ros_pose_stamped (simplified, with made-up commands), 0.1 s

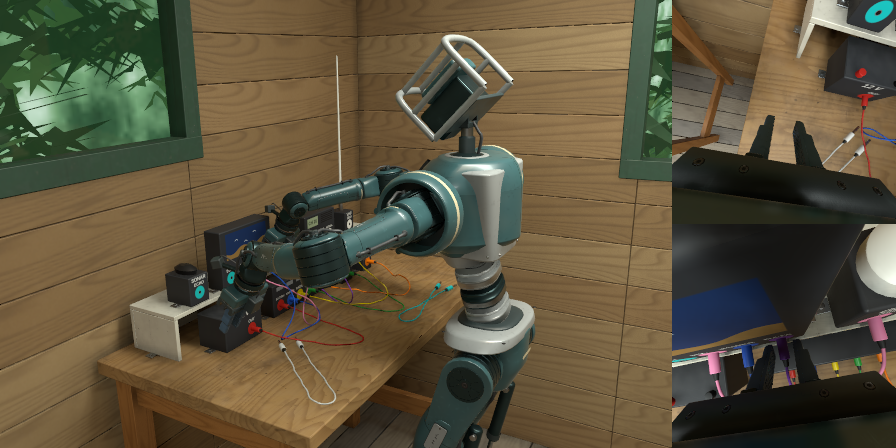R 633 13 986, 49 1 -87, 1 -100 0, 26. L 437 401 977, 50 0 -87, 1 -100 1, 27. Base. Camera -493 1345 1559, 53 -80 -26, -84 -55 -3
right_pose: {position: {x: 0.6334, y: 0.0128, z: 0.9855}, orientation: {x: -0.967, y: -0.006, z: -0.254, w: 0.003}}
right_gripper: {position: 0.0262}
left_pose: {position: {x: 0.4373, y: 0.4009, z: 0.9772}, orientation: {x: 0.966, y: 0.003, z: 0.259, w: 0.002}}
left_gripper: {position: 0.0273}
base: {forward: 0.0000, left: 0.0000, turn_left: 0.000}

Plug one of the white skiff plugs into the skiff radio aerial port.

right_pose: {position: {x: 0.6329, y: 0.0128, z: 0.9854}, orientation: {x: -0.966, y: -0.005, z: -0.257, w: 0.003}}
right_gripper: {position: 0.0284}
left_pose: {position: {x: 0.4373, y: 0.4004, z: 0.9767}, orientation: {x: 0.966, y: 0.003, z: 0.259, w: 0.002}}
base: {forward: -0.0002, left: 0.0000, turn_left: 0.000}
